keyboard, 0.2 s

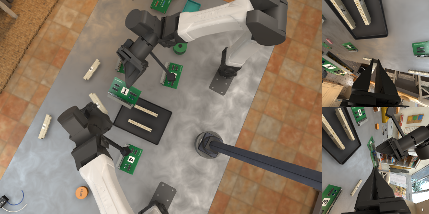R -101 713 183, -65 39 -65, -16 -91 -39, 1. L -187 768 78, -13 81 58, -81 25 -53, 11. Camera 866, 0 99 15, 100 0 0

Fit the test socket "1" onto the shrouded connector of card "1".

R> x1 L> d44 r14 s4 i3 q14 l4 x10
